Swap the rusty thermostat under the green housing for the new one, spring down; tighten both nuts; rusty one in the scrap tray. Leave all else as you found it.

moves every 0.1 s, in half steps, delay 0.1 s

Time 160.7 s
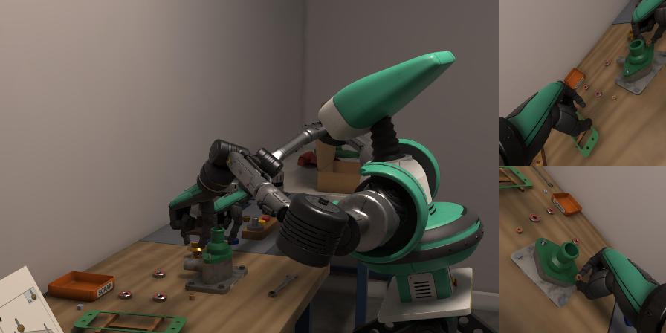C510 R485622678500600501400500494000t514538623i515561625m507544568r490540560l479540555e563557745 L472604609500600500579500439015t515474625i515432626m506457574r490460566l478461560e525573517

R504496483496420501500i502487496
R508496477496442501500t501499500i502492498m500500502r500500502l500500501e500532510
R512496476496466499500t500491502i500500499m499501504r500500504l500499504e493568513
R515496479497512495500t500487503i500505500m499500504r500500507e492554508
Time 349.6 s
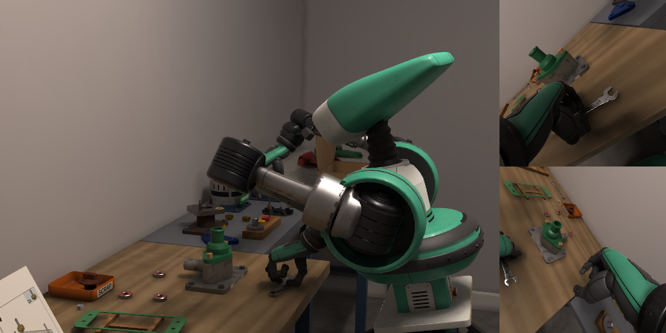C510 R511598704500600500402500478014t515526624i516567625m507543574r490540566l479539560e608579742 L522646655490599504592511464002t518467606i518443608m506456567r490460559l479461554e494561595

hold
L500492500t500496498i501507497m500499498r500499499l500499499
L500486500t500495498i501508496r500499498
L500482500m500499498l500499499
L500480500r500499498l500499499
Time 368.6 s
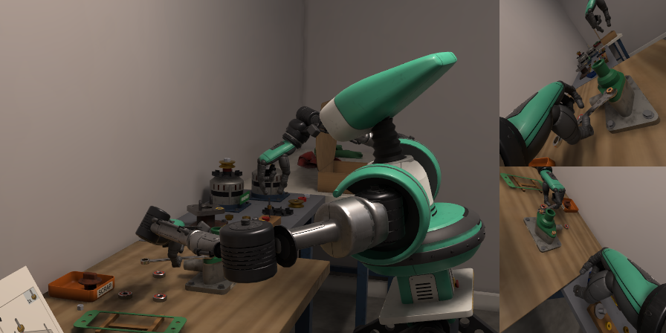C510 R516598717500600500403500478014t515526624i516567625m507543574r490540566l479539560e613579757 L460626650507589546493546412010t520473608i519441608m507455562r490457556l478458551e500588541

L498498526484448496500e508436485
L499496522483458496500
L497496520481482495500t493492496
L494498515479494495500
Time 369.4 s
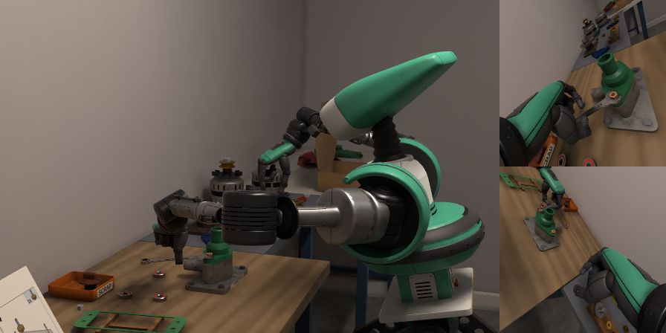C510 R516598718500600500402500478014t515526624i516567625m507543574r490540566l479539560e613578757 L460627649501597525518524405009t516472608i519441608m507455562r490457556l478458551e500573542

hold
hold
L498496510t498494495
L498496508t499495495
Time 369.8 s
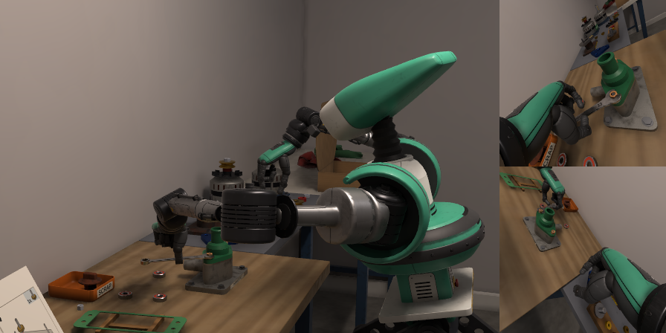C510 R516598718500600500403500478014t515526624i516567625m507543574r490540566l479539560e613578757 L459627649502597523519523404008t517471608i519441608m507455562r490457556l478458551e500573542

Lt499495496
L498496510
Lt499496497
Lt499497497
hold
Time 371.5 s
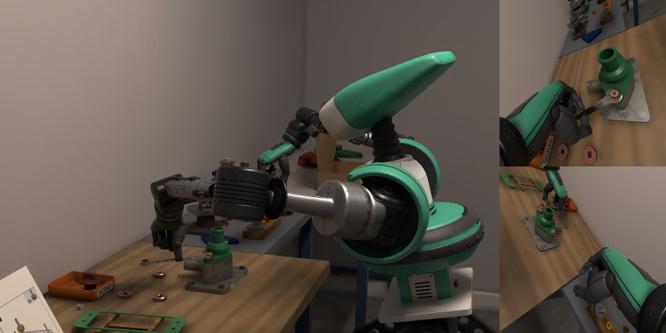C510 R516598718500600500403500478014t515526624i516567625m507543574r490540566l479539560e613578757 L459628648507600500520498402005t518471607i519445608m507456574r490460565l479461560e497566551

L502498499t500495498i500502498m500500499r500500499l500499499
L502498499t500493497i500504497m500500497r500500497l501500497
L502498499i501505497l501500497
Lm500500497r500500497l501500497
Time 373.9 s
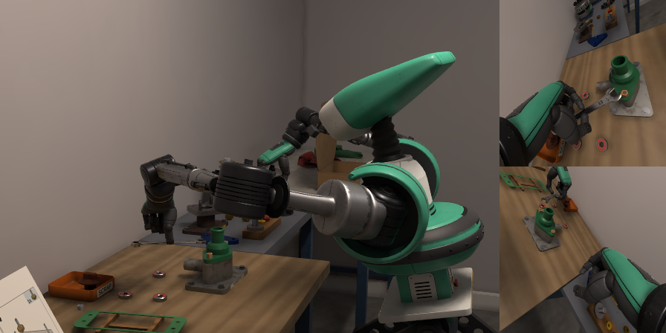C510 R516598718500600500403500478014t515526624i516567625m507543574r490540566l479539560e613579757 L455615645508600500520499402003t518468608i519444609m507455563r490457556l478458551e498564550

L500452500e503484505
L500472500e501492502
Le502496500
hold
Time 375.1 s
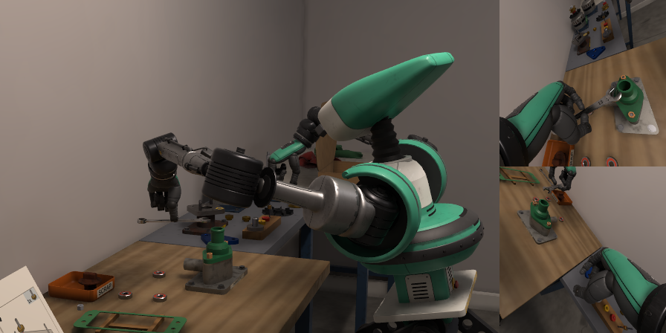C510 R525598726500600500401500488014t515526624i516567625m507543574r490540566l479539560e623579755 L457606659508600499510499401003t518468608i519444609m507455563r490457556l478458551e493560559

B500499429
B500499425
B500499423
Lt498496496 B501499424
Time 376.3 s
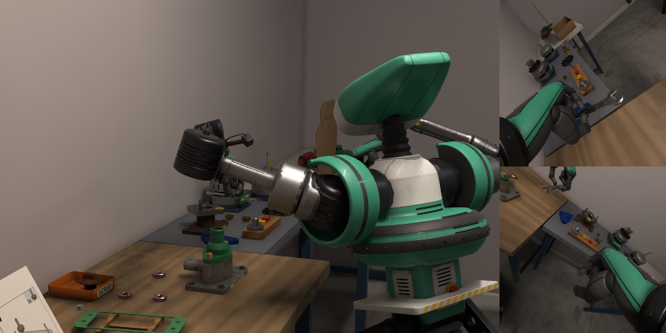C510 R583598750499600500407500537014t515526624i516567625m507543574r490540566l479539560e684579726 L491606725506600495460498408003t517467607i518444609m507455563r490457556l478458551e473560622

L499498498
hold
hold
L500518500499496498500
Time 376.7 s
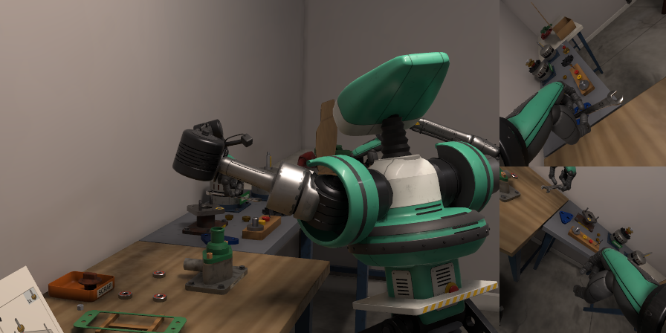C510 R582598749500600500407500537014t515526624i516567625m507543574r490540566l479539560e684579726 L490606724507600495460498408003t517467607i518444609m507455563r490457556l478458551e473560622

L497540497499494496500
L484560482498500493500
L470560462498506493500
L455532438499518496500e487528452
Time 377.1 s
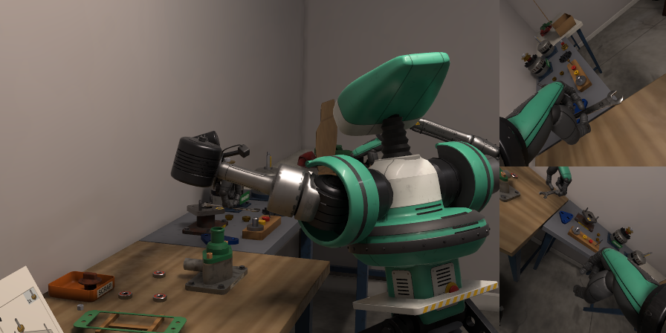C510 R583598749500600500407500537014t515526624i516567625m507543574r490540566l479539560e684579726 L489616722510599494461498408003t517467607i518444609m507455563r490456556l478458551e472563621

L445498421500528498500e491518444
L440474416500532500500e495510452
L440470416498532500500
L441486420498532500500
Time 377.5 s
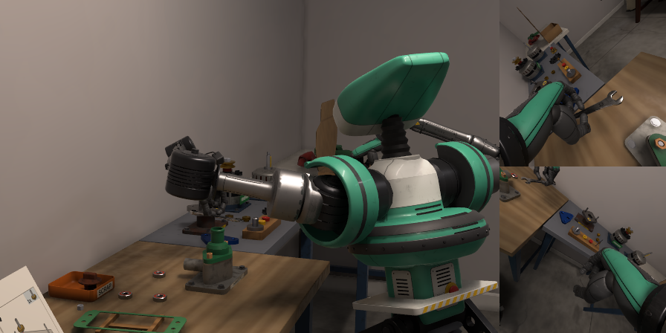C510 R582598749500600500407500537014t515526624i516567625m507543574r490540566l479539560e684579726 L477615706510599492445499417003t517467607i518444609m507455563r490456556l478458551e470568610

L448512428498528500500
L466536455498518500500
L484552480
L497552495e498512500
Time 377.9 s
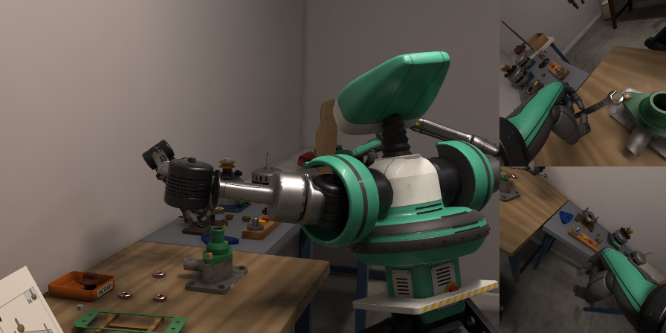C510 R582598749500600500407500537014t515526624i516567625m507543574r490540566l479539560e684579726 L468620693509599491432499427003t517467607i518444609m507455563r490456556l478458551e470572603

L500540500500502502500e500502502
L500520500
hold
L500500498
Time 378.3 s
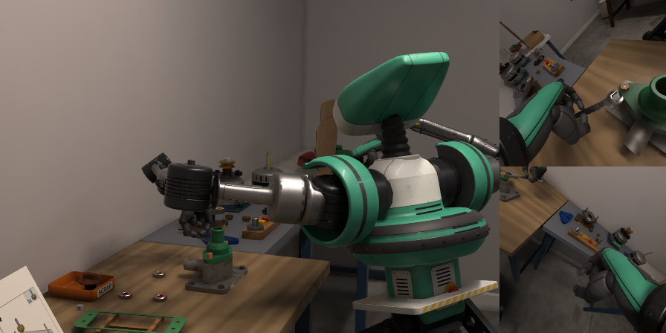C510 R582598749500600500407500537014t515526624i516567625m507543574r490540566l479539560e684579726 L468627693508599490431499428003t517467607i518444609m507455563r490456556l478458551e469573603

hold
L502500500
L505498503
L507498506
L508498502
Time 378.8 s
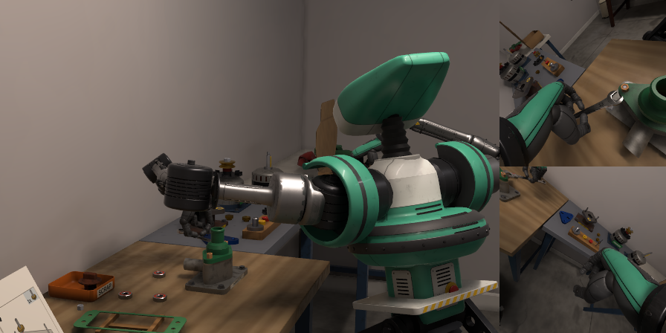C510 R582598749500600500407500537014t515526624i516567625m507543574r490540566l479539560e684579726 L469627693508599490431499427003t517467607i518444609m507455563r490456556l478458551e469574603

L509498498t500497497
L507498496
L505498495
L505498497
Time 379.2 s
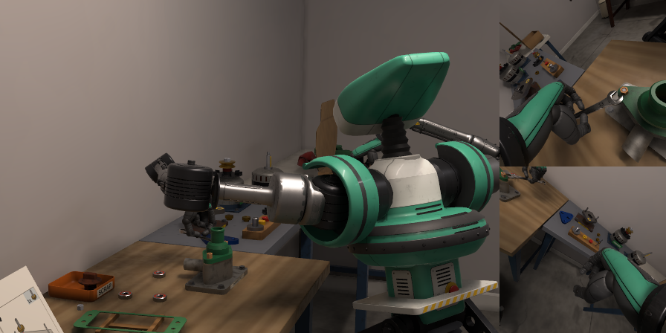C510 R582598749500600500407500537014t515526624i516567625m507543574r490540566l479539560e684579726 L470627693508599490431499428003t517467607i518444609m507455563r490456556l478458551e469574603

L505498497
hold
L502500499
L502500499
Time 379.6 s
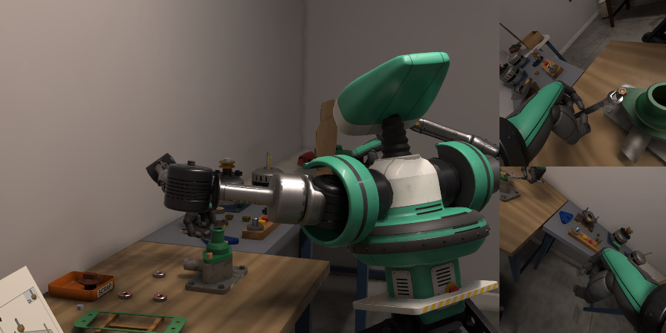C510 R582598749500600500407500537014t515526624i516567625m507543574r490540566l479539560e684579726 L471627692508599490431499428003t517467607i518444609m507455563r490456556l478458551e469574602

L502500499
L502498499
L503498497
L503498497
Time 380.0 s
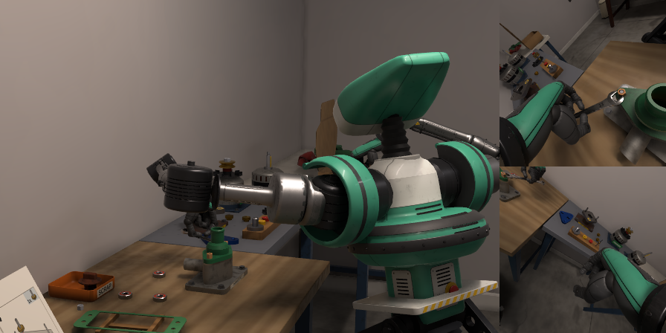C510 R582598749500600500407500537014t515526624i516567625m507543574r490540566l479539560e684579726 L471627692508599490431499428003t517467607i518444609m507455563r490456556l478458551e469574602

L502498499
L502498499
hold
L503500497
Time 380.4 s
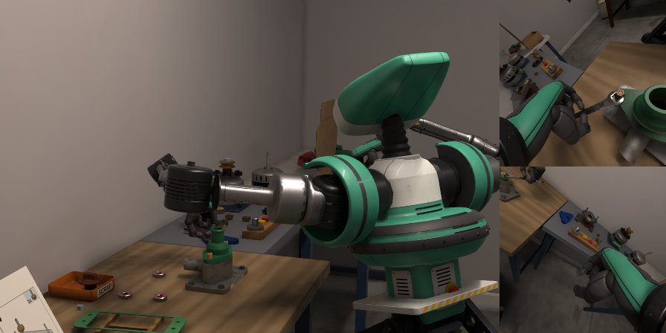C510 R582598749500600500407500537014t515526624i516567625m507543574r490540566l479539560e684579726 L472627692508599490431499428003t517467607i518444609m507455563r490456556l478458551e470574601

L505502497
L507502498
L507500496
L505498495
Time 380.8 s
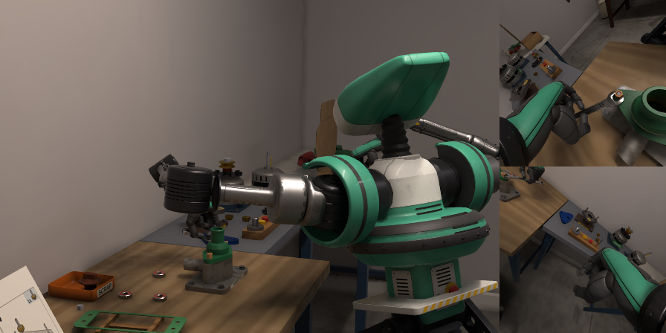C510 R582598749500600500407500537014t515526624i516567625m507543574r490540566l479539560e684579726 L473627691508599490431499428003t517467607i518444609m507455563r490456556l478458551e470574601

L505498495
L507498496
L507498496
hold
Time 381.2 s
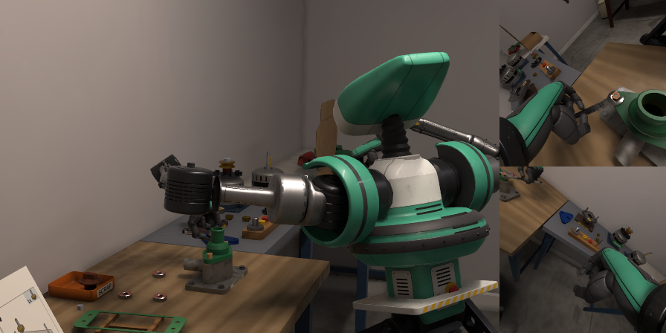C510 R582598749500600500407500537014t515526624i516567625m507543574r490540566l479539560e684579726 L474627690508599490431499428003t517467607i518444609m507455563r490456556l478458551e470574599

L500498500
L500500500
hold
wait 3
L507498506505514497500
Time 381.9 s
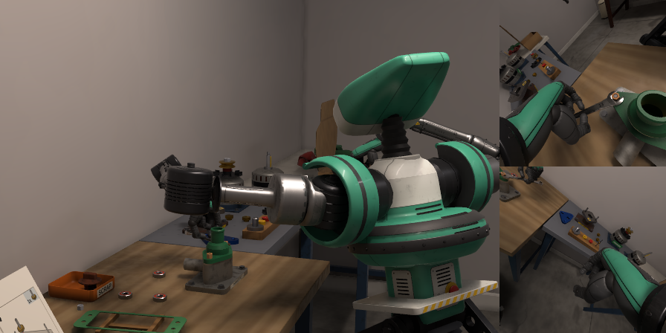C510 R582598749500600500407500537014t515526624i516567625m507543574r490540566l479539560e684579726 L474627690508599490431499428003t517467607i518444609m507455563r490456556l478458551e470574599

L516498510509528496500
L519498513512534495500
L522498511510534494500
L522498510510536492500
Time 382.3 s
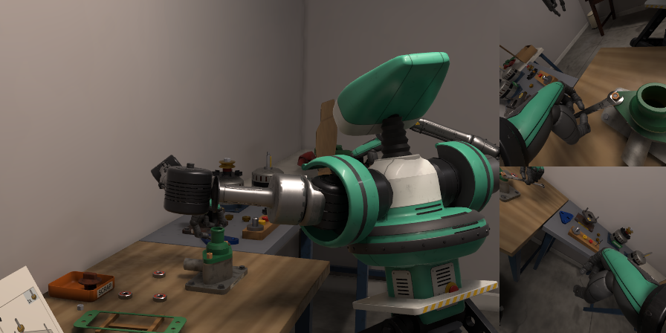C510 R582598749500600500407500537014t515526624i516567625m507543574r490540566l479539560e684579726 L476627692510599494420504440003t517467607i518444609m507455563r490456556l478458551e469575603

L522498510508536492500i502508495
L523498508506534493500
L525498506501534496500e501498537
L526498504500536498500e502492542
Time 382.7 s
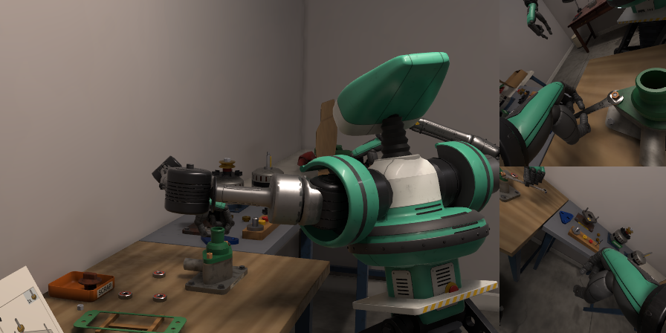C510 R582598749500600500407500537014t515526624i516567625m507543574r490540566l479539560e684579726 L481627694514599497408512462003t517467607i519444609m507455563r490456556l478458551e469577609

L526498504500536500500
L526498502500534500500
L527500500498534500500
L527500498498536500500t501494496i500506497
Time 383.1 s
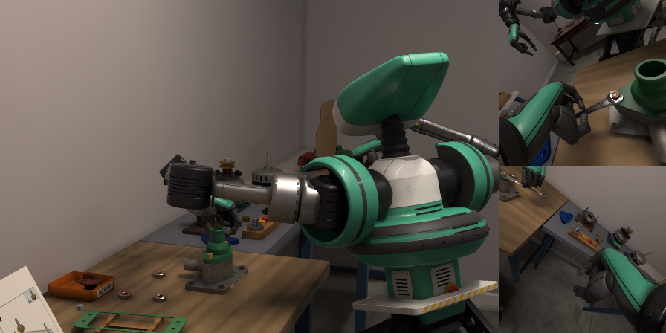C510 R582598749500600500407500537014t515526624i516567625m507543574r490540566l479539560e684579726 L486627695514599494402513487002t517467607i520446608m507455563r490456556l478458551e469576618

L525498498500534500500t501494497i500502500
L519498498500522502500
hold
L507498498
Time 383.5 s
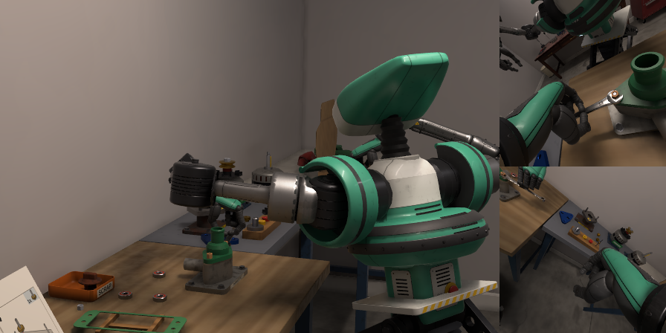C510 R582598749500600500407500537014t515526624i516567625m507543574r490540566l479539560e684579726 L489627695512599491401513509000t518466607i520452605m507455563r490456556l478458551e470576624

hold
L502498500500500500500
hold
Lt500492497i500503500
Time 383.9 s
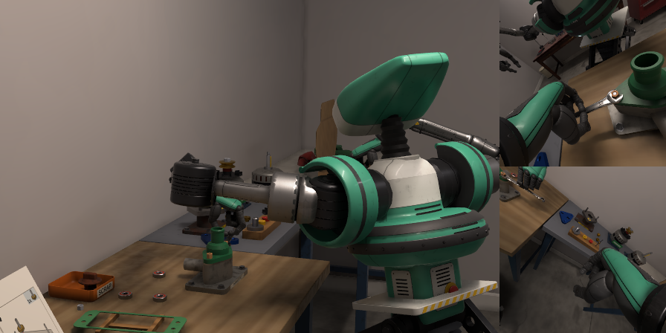C510 R582598749500600500407500537014t515526624i516567625m507543574r490540566l479539560e684579726 L489627695512599491401513510000t518465606i520452605m507455563r490456556l478458551e470576624

hold
Li500503499
Lt500491496i501504498
L507498498499498496500t500492497i500501499m500500501r500501501l500501501
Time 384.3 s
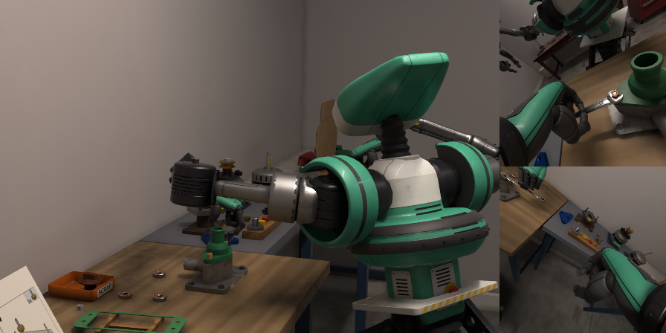C510 R582598749500600500407500537014t515526624i516567625m507543574r490540566l479539560e684579726 L489627695512599491401513510000t518465607i520453606m507455563r490456556l478458551e470576624

L511498497496496491500t500497498i499494501m500500504r500502503l500501503
L515500496497502489500t500501500i498487502m499500507r500501505l500501505
L520500495496512491500t500502500i498487502m499501506r500502508l501501505
L524500494497522495500m500501504
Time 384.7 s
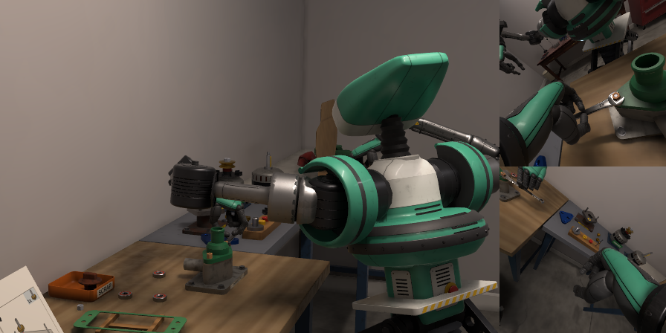C510 R582598749500600500407500537014t515526624i516567625m507543574r490540566l479539560e684579726 L491627694519598490403520511003t517468609i519444607m506455568r490458560l478460554e470577625

L527500490499530498500t501500497m500500502
L528500488498534500500t501498496m500500502r500500502l500500502
L528500486498536500500m500500502e508496525
L529500484499536498500t501496496m500500502e508494525
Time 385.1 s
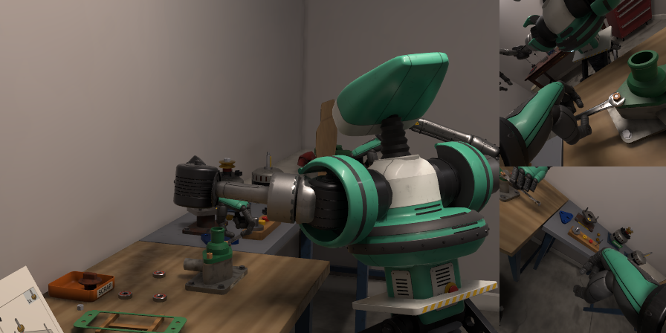C510 R582598750500600500407500537014t515526624i516567625m507543574r490540566l479539560e684579726 L495626693518597485408522531008t517470608i518439608m506456571r490460566l478460558e471578629

L529498482497536497500m500500502l501500501
L528500480495536497500t500495496m500500502
L526500477495536497500
L525498475495536497500t500494496l500501501
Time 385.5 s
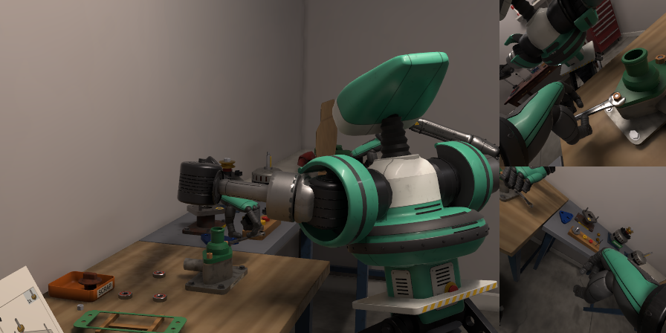C510 R582598750500600500407500537014t515526624i516567625m507543574r490540566l479539560e684579726 L499627690516596479420525554008t518470607i518439608m506456574r490460566l479460559e473578635

L525498473495536497500t500493496e508482518
L523498473495536497500e512460519
L522498470494536499500t500492495e518442521
L520498468492536498500e522442522
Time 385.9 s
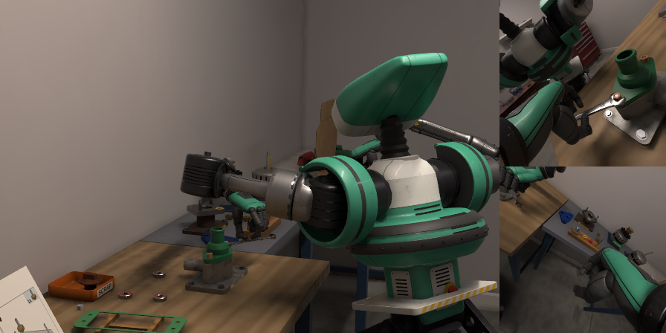C510 R582598750500600500407500537014t515526624i516567625m507543574r490540566l479539560e684579726 L502626686513595472437529572008t518471607i518439608m506456574r490460566l478461560e475574639

L519498465492536498500t499491495e523446522
L517498465492536498500t499490494e525450523
L515500464492536498500e526450519
L511498462490536498500t499489494e529454517
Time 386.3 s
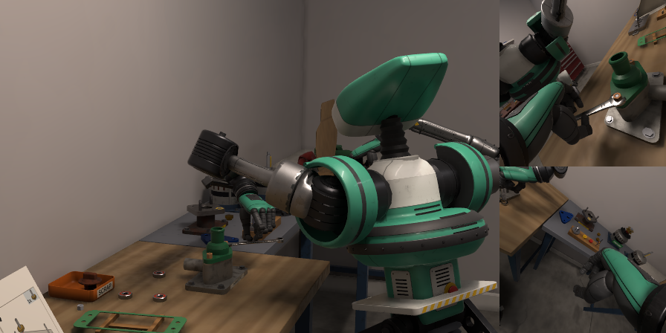C510 R582599750500600499407500537014t515526624i516567625m507543574r490540566l479539560e684579726 L505626682506594466458534584009t518471607i518439608m506456574r490460566l478461560e480563644

L510498459490536500500e528456513
L506498458490536500500t498489494e526464512
L504498458490536500500t498489495e523466508
L503498464492526500500e516476504
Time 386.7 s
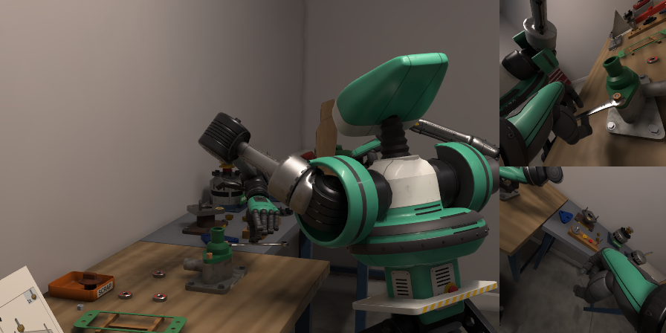C510 R582599750500600499407500537014t515526624i516567625m507543574r490540566l479539560e684579726 L505626676498591460482539590008t518471607i518439608m506456574r490460566l478461560e486554648

hold
Lt498488495
Lt498488495
hold
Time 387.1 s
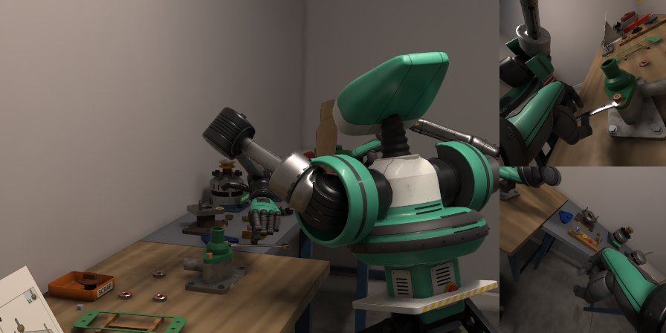C510 R582599750500600499407500537014t515526624i516567625m507543574r490540566l479539560e684579726 L505626675495591458489541590009t518472608i518439608m506456574r490460566l478461560e489551649

L501502478500506502500
L502502474500512502500
L501502469498516500500t498487495
L499502469498518500500
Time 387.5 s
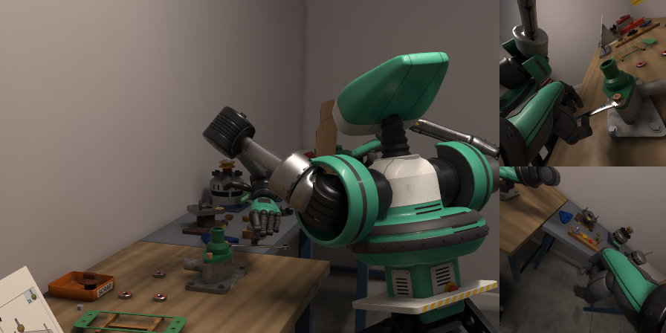C510 R582599750500600499407500537014t515526624i516567625m507543574r490540566l479539560e684579726 L505626674492591459494541591010t518472608i518439608m506456574r490460566l478461560e489551649

L499502469498514501500
hold
hold
L502504476504478499500e488500483
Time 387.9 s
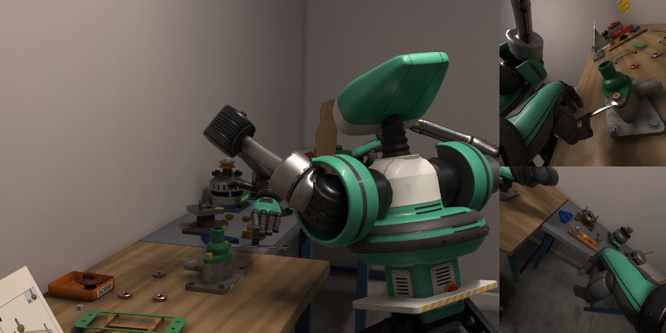C510 R583599750500600499407500537014t515526624i516567625m507543574r490540566l479539560e684579726 L505625673489591460501541591012t518475609i518439608m506456574r490460566l478461560e489550649

L503506480513460499500e475504467
L502506484516468500500t497484494e470508462
L501504486516488502500t498484494e475508467
L503504488516498502500
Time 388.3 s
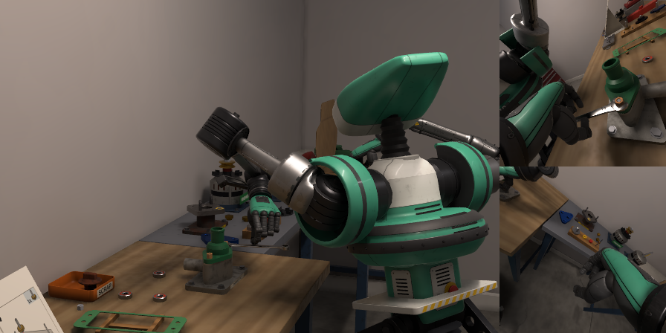C510 R582598750500600499407500537014t515526624i516567625m507543574r490540566l479539560e684579726 L505626674496594466484533593012t516474609i518439608m506456574r490460566l478461560e486551644

L504504491516498502500t501485494
L502502492510498500500
L500500490504500501500t502487495
Lt503487495
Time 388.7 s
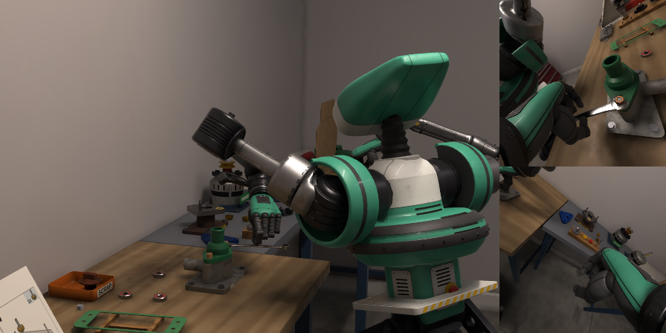C510 R582598750500600500407500537014t515526624i516567625m507543574r490540566l479539560e684579726 L506626674496597476483523596009t514472608i518439608m506456574r490460566l478461560e483551640

hold
L500500490502498500500t504488496
L500502490510498502500
L498504489520498503500t504489496
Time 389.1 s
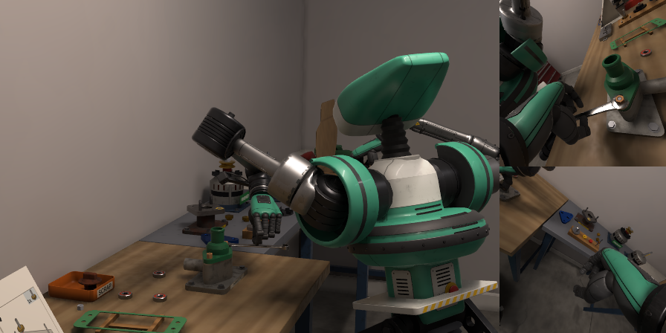C510 R583598750500600500407500537014t515526624i516567625m507543574r490540566l479539560e684579726 L506626674496597478483521596009t515471608i518439608m506456574r490460566l478461560e483551640

L498504491526500504500
L498504491526500504500t504489496
L498504491522498503500t504490496
L498502493516498502500e493492469
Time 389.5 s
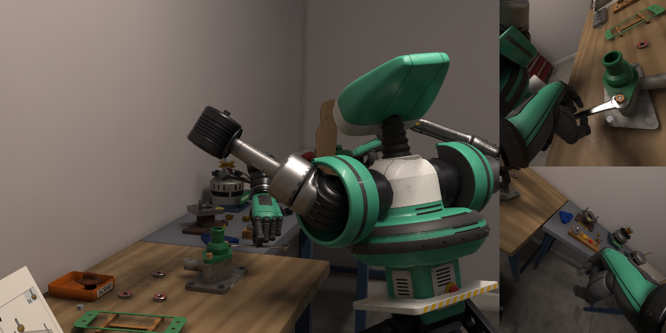C510 R583598750500600500407500537014t515526624i516567625m507543574r490540566l479539560e684579726 L506627675493600495483504598007t516470608i518439608m506456574r490460566l478461560e481549633

L498502493510498500500t504491496
Lt503496498i501503500
Lt502499499i501505500
L497500495t501499499i500505500
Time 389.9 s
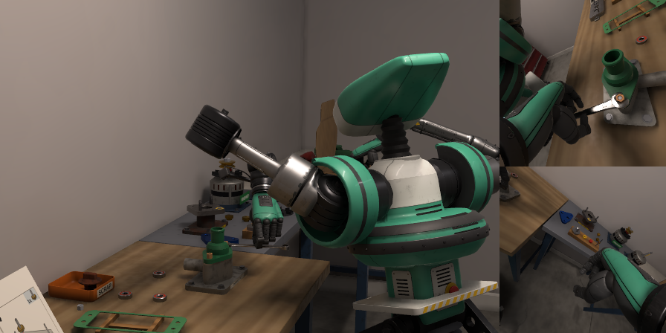C510 R583598750500600500407500537014t515526624i516567625m507543574r490540566l479539560e684579726 L506628675493600501483498598007t517470608i518440608m506456574r490460566l478461560e480548630

L497500497t501499499i500505500
L496500499i501505500
L498500501t501498498i501503499
L498500501t501495497i500502498r500500499l501500499
